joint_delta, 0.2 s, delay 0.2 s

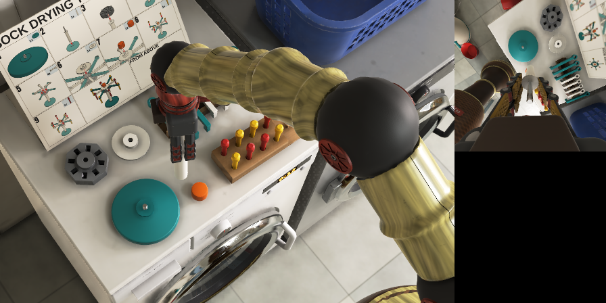R joints 8 23 25 88 -1 44 -58, 628 -86 265, -1 -1 -100, 77 -64 0, 37. Torso joints 410. Base. Camera 253 343 1496, 22 -35 -91, -78 -62 5

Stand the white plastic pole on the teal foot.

R424549505463505482432490 B500500500
